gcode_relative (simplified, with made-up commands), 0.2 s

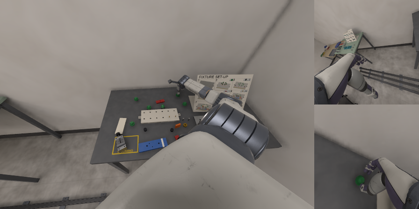R 466 -690 63, 0 0 -100, 57 -82 0, 38, tips 15 21 124, 24 73 125, 6 73 125, -10 40 66, -22 39 60. L 332 511 484, 0 0 -100, -100 0 0, 96, tips 15 12 123, 21 -106 124, 4 -106 125, -13 -107 122, -28 -104 102. Base. Head -45 50. Camera 105 -54 722, 45 -45 -77, -71 -71 0

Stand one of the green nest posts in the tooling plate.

T1 G91 G1 X0.0 Y0.0 Z0.0 A0.0 B0.0 C0.0 S37.4
